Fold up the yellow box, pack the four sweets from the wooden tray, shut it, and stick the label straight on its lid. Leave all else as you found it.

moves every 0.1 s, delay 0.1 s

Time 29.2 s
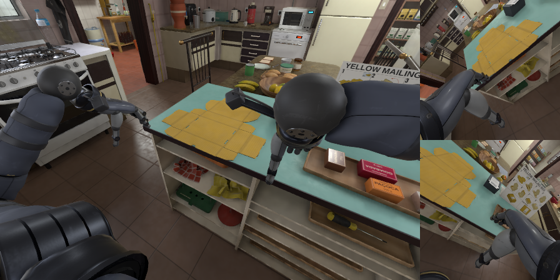C540 R539574318500600500555500583096t515488623i521606624m504606625r487607622l472604602e599526261 L437586359500600500445500417096t515512623i521394624m504394625r487393622l472396602e384585289 E534540

hold
E491500
E467500
E434500
E401499
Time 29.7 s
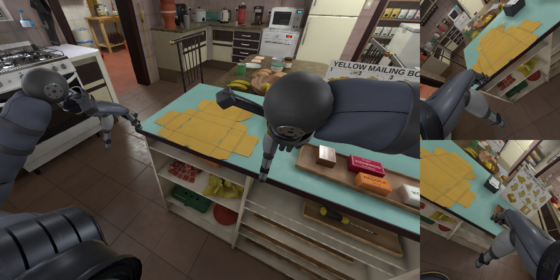C540 R528574322500600500545500589096t515488623i521606624m504606625r487607622l472604602e594526272 L422586351500600500455500411096t515512623i521394624m504394625r487393622l472396602e378585275 E527540

E377499
E368499
E374500
E394500
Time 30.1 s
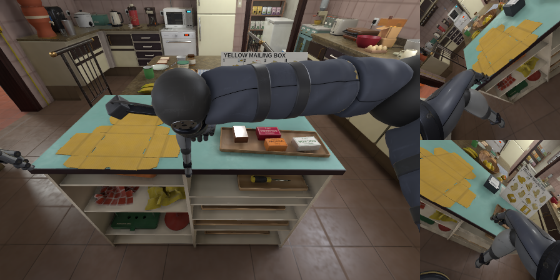C540 R476574322500600500492500600096t515488623i521606624m504606625r487607622l472604602e557526314 L369586292500600500508500400096t515512623i521394624m504394625r487393622l472396602e371585204 E496540

E427500
hold
hold
hold
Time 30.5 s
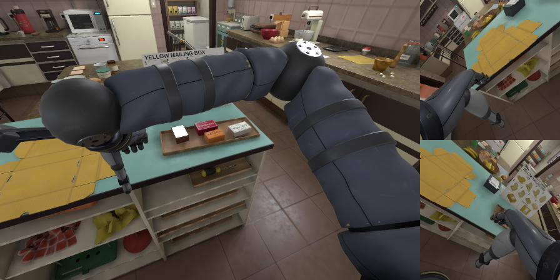C540 R453574313500600500468500595096t515488623i521606624m504606625r487607622l472604602e534526326 L358586257500600500532500405096t515512623i521394624m504394625r487393622l472396602e381585173 E482540

hold
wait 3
R500498500 L500497500
R500491500e500491500 L500491500e500491500
R500482500e500482500 L500483500e500483500
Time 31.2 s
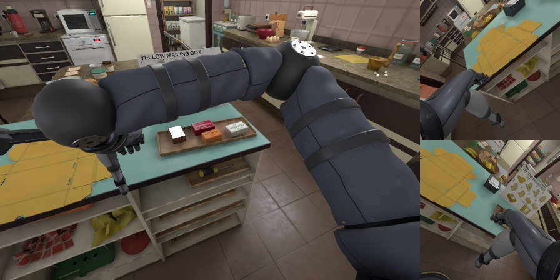C540 R453574313500600500467500594096t515488623i521606624m504606625r487607622l472604602e534525326 L358585256500600500533500405096t515512623i521394624m504394625r487393622l472396602e381584172 E481540

R501477500e500478500 L501477500e500478500
R501476499e500478500 L501476500e499478501
R500478500e500479500 L500478500e500479500
R500484500e500481501 L500484500e502481498
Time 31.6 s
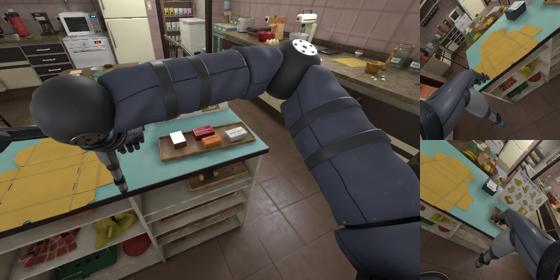C540 R453573313500600500467500594096t515488623i521606624m504606625r487607622l472604602e533524326 L358585257500600500533500405096t515512623i521394624m504394625r487393622l472396602e381583173 E481540

R500492500 L500492500e502489498
hold
hold
hold
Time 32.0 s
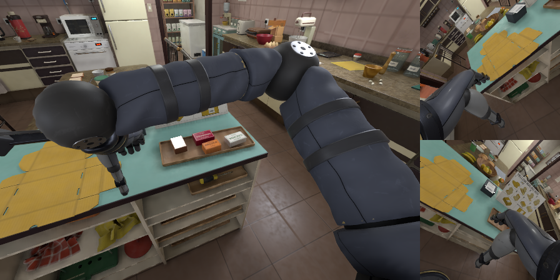C540 R453574313500600500467500594096t515488623i521606624m504606625r487607622l472604602e533526326 L358586257500600500533500405096t515512623i521394624m504394625r487393622l472396602e381585172 E481540

hold
hold
R500500499
R499502498498500501500
R498504496495500502500e502501501
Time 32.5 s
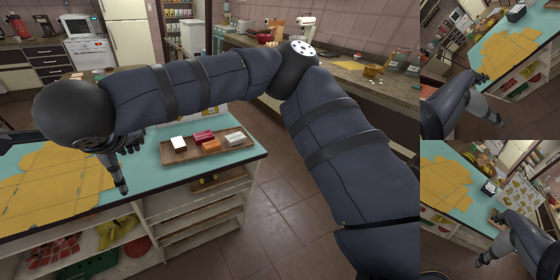C540 R452574312499600499467501594096t515488623i521606624m504606625r487607622l472604602e533526326 L358586257500600500533500405096t515512623i521394624m504394625r487393622l472396602e381585172 E481540

R498505492493501503500e504500501
R497506489490501504500e504500501
R495507485487501506500e505500501
R493507483484502507500e506502502
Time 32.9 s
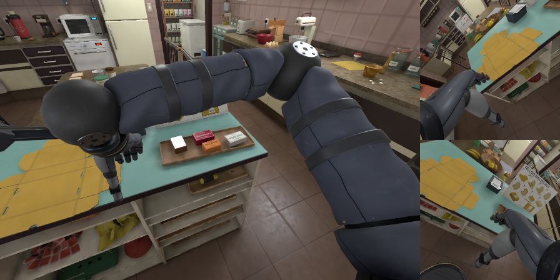C540 R450577307493598484468513594096t515488623i521606624m504606625r487607622l472604602e535526326 L358586257500600500533500405096t515512623i521394624m504394625r487393622l472396602e381585172 E481540

R493506480482503508500e506503502
R492505477479505509500e508501502
R491502473476506509500e508501502
R490498472473508510500e509502502
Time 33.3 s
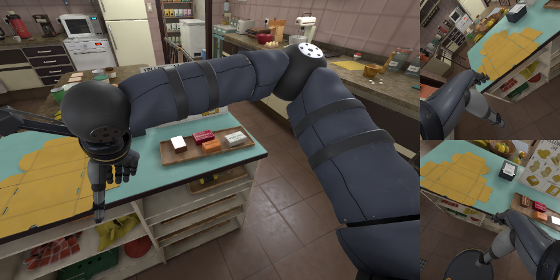C540 R446579295479587455471539588096t515488623i521606624m504606625r487607622l472604602e538527327 L358586257500600500533500405096t515512623i521394624m504394625r487393622l472396602e381585172 E481540

R489493472470510511500e511504503
R487487473467512511500e511504503
R486481476465515511500e512504503
R485475481463517511500e513504503
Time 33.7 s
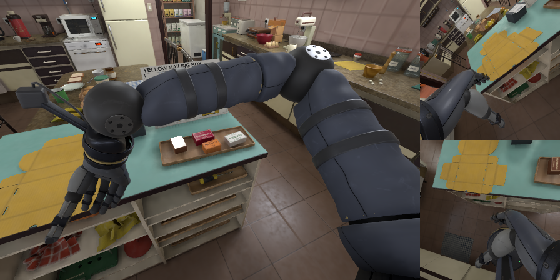C540 R439572282456551426477573564096t515488623i521606624m504606625r487607622l472604602e543528328 L358586256500600500533500405096t515512623i521394624m504394625r487393622l472396602e381585172 E481540

R484469487461519510500e513505503
R483464497458521510500e513504502
R483461508456523510500e515504502
R484459520455526509500e515505502
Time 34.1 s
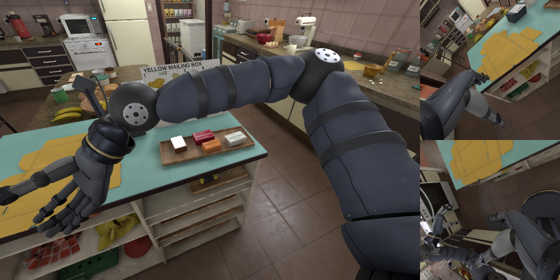C540 R431555280428495431477596516096t515488623i521606624m504606625r487607622l472604602e549530329 L358586257500600500533500405096t515512623i521394624m504394625r487393622l472396602e381585172 E481540

R486459532453528509500e514507502
R488462545450529508500e514509503
R492470556447529506500e512510503
R496480561446527504500
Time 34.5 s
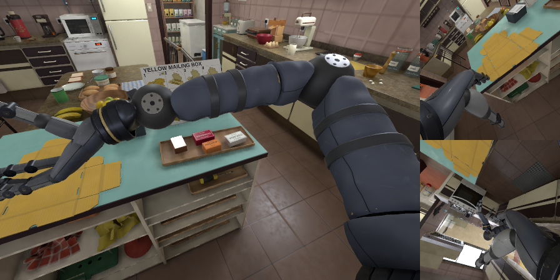C540 R425537301412454490462582458096t515488623i521606624m504606625r487607622l472604602e554533330 L358586257500600500533500405096t515512623i521394624m504394625r487393622l472396602e381585172 E481540

R499492561447525502500
R502503558447523502500
R505512557449523501500e503516503
R510521558451523500500
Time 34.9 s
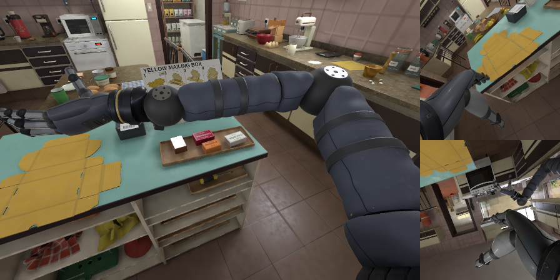C540 R425538331422472556438532428096t515488623i521606624m504606625r487607622l472604602e557539332 L358586257500600500533500405096t515512623i521394624m504394625r487393622l472396602e381585172 E481540

R516529557452523500500
R522535557454525500500e509515502
R529540555457526499500
R534544550459526498500
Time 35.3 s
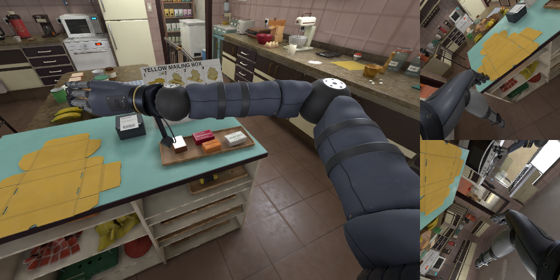C540 R436555357449525583414487451096t515488623i521606624m504606625r487607622l472604602e561545332 L358586257500600500533500405096t515512623i521394624m504394625r487393622l472396602e381585172 E481540

R537545543461526498500
R538544533464525498500e510512500
R538543525466524498500e509513500
R537541517468522498500e509508499
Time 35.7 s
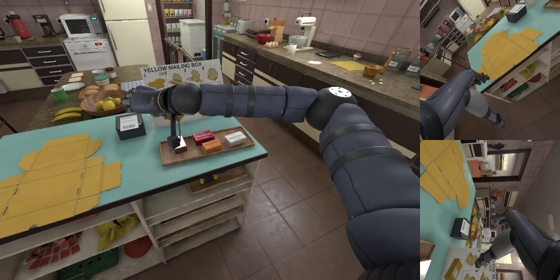C540 R454577372481571568403475499096t515488623i521606624m504606625r487607622l472604602e566550332 L358586257500600500533500405096t515512623i521394624m504394625r487393622l472396602e381585172 E481540

R534537510471520498500
R531532504474518497500
R528527501477516497500
R524523498480514498500
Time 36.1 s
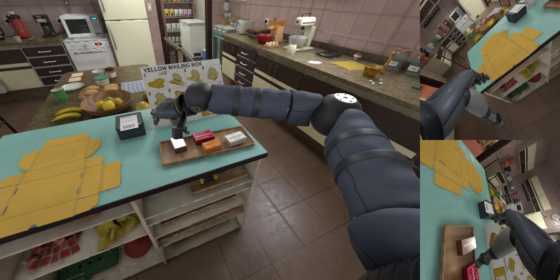C540 R468593374500593536407486535096t515488623i521606624m504606625r487607622l472604602e570552332 L358586256500600500533500405096t515512623i521394624m504394625r487393622l472396602e381585172 E481540

R520519496482512498500
R517515496485510498500
R513511496488508499500
R509508497492506499500
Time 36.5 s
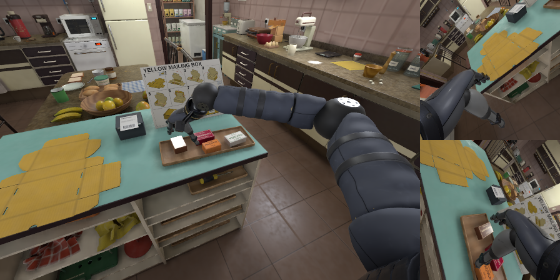C540 R476600371506599513414499551096t515488623i521606624m504606625r487607622l472604602e572554331 L358586257500600500533500405096t515512623i521394624m504394625r487393622l472396602e381585172 E481540

R506505498495504499500
hold
R501500500499500500500
Re500497500
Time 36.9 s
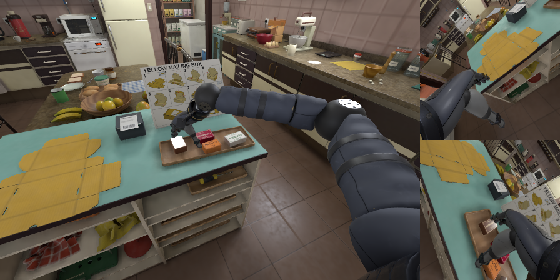C540 R478602371507599508416502554096t515488623i521606624m504606625r487607622l472604602e572554331 L358586257500600500533500405096t515512623i521394624m504394625r487393622l472396602e381585172 E481540

hold
hold
B500500502
B500500508
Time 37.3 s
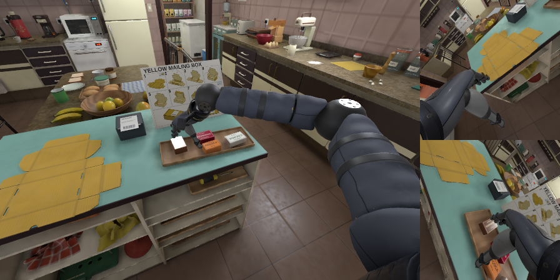C540 R478602371507599508416502554096t515488623i521606624m504606625r487607622l472604602e572554331 L358587257500600500533500405096t515512623i521394624m504394625r487393622l472396602e381585172 E481540

B500500518
B500500529
R498499499 L499500498 B500500538
B500500546
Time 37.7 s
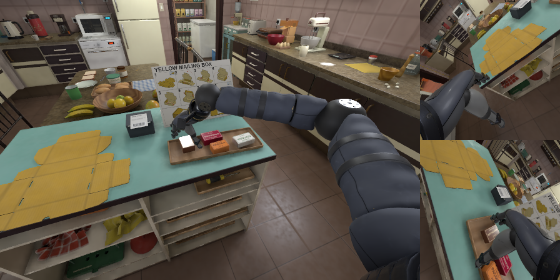C540 R478602371507599508416502554096t515488623i521606624m504606625r487607622l472604602e572554331 L357586256500600500533500405096t515512623i521394624m504394625r487393622l472396602e381585172 E481540

B500500553
L500500499 B500500560
R499500499 B500500566
B500500572
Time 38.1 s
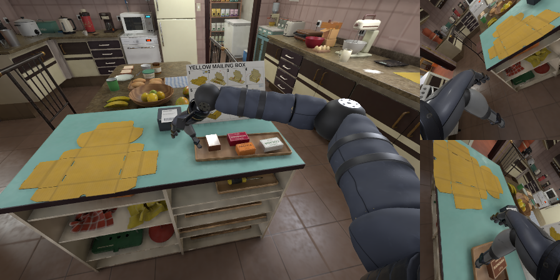C540 R478602370507599508416502554096t515488623i521606624m504606625r487607622l472604602e572554331 L357586256500600500533500406096t515512623i521394624m504394625r487393622l472396602e381586172 E481540

L500500499 B500500575
B500500578
R500500500 B500500579
B500500579
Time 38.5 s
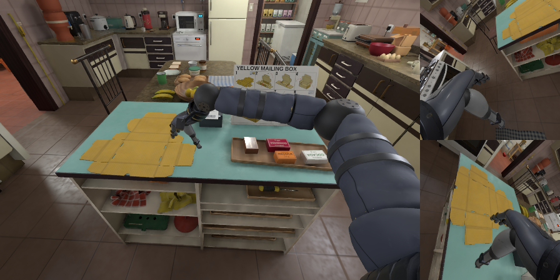C540 R477602370507599508416502554096t515488623i521606624m504606625r487607622l472604602e572554331 L357587256500600500533500405096t515512623i521394624m504394625r487393622l472396602e382586172 E481540

B500500577
B500500575
B500500572
B500500567
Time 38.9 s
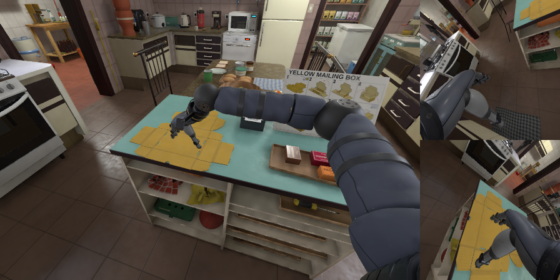C540 R477602370507599508416502554096t515488623i521606624m504606625r487607622l472604602e572554331 L358587256500600500533500405096t515512623i521394624m504394625r487393622l472396602e382586172 E481540

B500500561
B500500553
B500500545
R502500500 L501499501 B500500537
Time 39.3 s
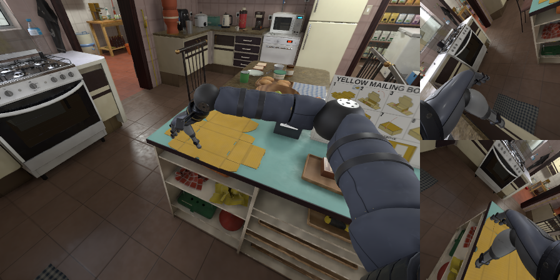C540 R477602370507599508416502554096t515488623i521606624m504606625r487607622l472604602e572554331 L358587256500600500533500405096t515512623i521394624m504394625r487393622l472396602e382586172 E481540

B500500529
L501500501 B500500519
R501500501 B500500509
R502500501 L501500501 B505500501
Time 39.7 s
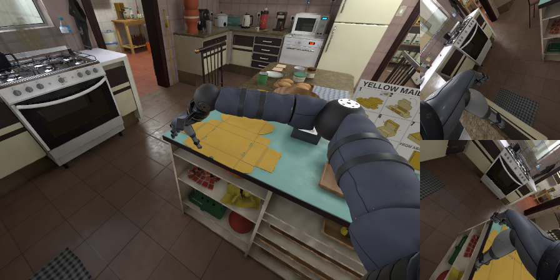C540 R478602371507599508416502554096t515488623i521606624m504606625r487607622l472604602e572554331 L358587256500600500533500405096t515512623i521394624m504394625r487393622l472396602e382586172 E481540

B516500499
B531500499
B543500499
B552500499
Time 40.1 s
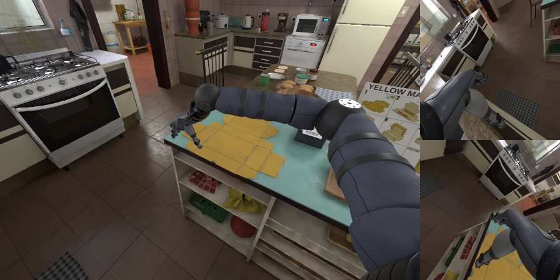C540 R478602371507599508416502554096t515488623i521606624m504606625r487607622l472604602e572554332 L358586257500600500533501405096t515512623i521394624m504394625r487393622l472396602e381586173 E481540

B558500500
B559500500
B555500500
B549500500
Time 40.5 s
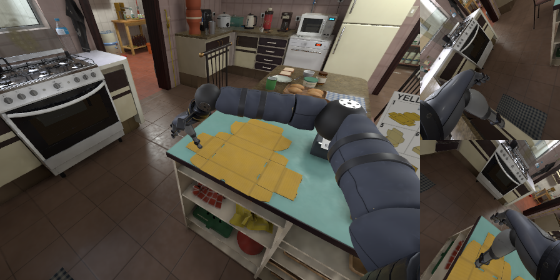C540 R478602370507599508416502554096t515488623i521606624m504606625r487607622l472604602e572554331 L358587256500600500533500405096t515512623i521394624m504394625r487393622l472396602e382585171 E481540

B539500500
B526500500
L501498497 B512500500
B503500494
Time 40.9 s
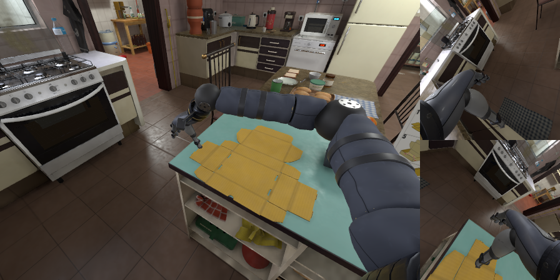C540 R478603370507599507416502554096t515488623i521606624m504606625r487607622l472604602e573554330 L358587256500600499533499405096t515512623i521394624m504394625r487393622l472396602e382585171 E481540

B499500482
B499500468
R502501502 L501500503 B500500455
L501500504 B500500443
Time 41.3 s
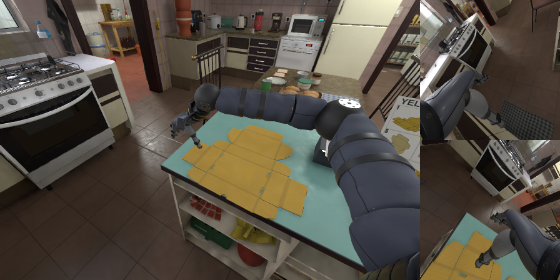C540 R478602371507599508416502554096t515488623i521606624m504606625r487607622l472604602e572554331 L358587257500600500533500405096t515512623i521394624m504394625r487393622l472396602e382585172 E481540

R502500501 B500500435
B500500430
B500500429
B500500429
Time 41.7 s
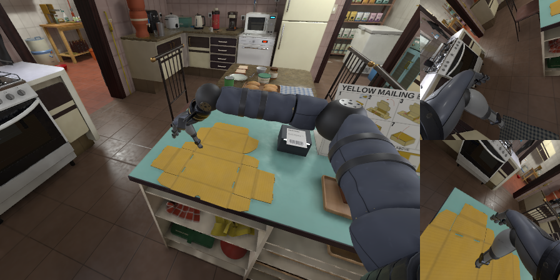C540 R478602371507599508416502554096t515488623i521606624m504606625r487607622l472604602e572554331 L358586257500600500533500405096t515512623i521394624m504394625r487393622l472396602e381585172 E481540

B500500433
B500500440
B500500449
B500500461
